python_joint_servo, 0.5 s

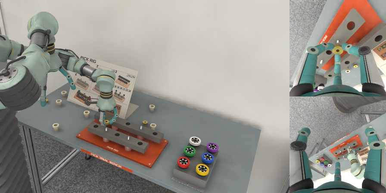R joints 103 11 -74 106 -119 129 143, 382 15 446, 0 0 -100, 0 100 0, 142, tips 0 -82 147, 71 41 147, -71 41 147. L joints 61 39 -68 82 -148 109 135, 548 270 132, 0 0 -100, -66 75 0, 24, tips 0 20 146, 17 -10 146, -17 -10 145. Torso joints 496. Base. Camera 705 -855 971, 2 86 -52, 100 2 6
right.servo_j([1.803, 0.189, -1.299, 1.858, -2.071, 2.259, 2.496])
right.gripper.move(0.142)
right.move_thumb(0.000, -0.082, 0.147)
right.move_index(0.071, 0.041, 0.147)
right.move_middle(-0.071, 0.041, 0.147)
left.servo_j([1.063, 0.674, -1.183, 1.434, -2.579, 1.907, 2.358])
left.gripper.move(0.024)
left.move_thumb(0.000, 0.020, 0.146)
left.move_index(0.017, -0.010, 0.146)
left.move_middle(-0.017, -0.010, 0.145)
torso.move(0.496)
base.move(0.000, 0.000, 0.000)

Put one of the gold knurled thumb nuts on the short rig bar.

left.servo_j([1.001, 0.647, -1.152, 1.385, -2.607, 1.862, 2.459])
left.gripper.move(0.010)
left.move_thumb(0.000, 0.011, 0.142)
left.move_index(0.005, -0.002, 0.139)
left.move_middle(-0.005, -0.004, 0.139)
